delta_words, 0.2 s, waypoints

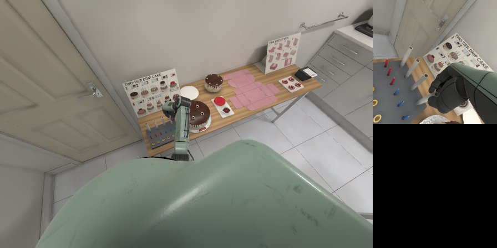R -120 831 549, 3 100 4, -81 0 59, 8, tips 20 41 148, 31 67 150, 8 68 150, -14 49 76. Base. Head -44 60. Camera 1751, 0 87 50, 100 0 0

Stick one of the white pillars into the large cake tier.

R right 0 close 8t500503499i500498499m500499500r500500498
